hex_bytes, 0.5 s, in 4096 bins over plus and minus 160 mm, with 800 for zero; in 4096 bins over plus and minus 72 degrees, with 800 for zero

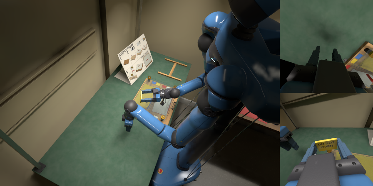R 106 914 762, -97 26 2, 2 1 100, 69. L 18 982 552, 0 100 0, 11 0 99, 43. Base. Camera 1069, 7 75 65, 100 -9 0

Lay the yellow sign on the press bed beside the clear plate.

80380080080080080080680080080080080080089E7108007C3
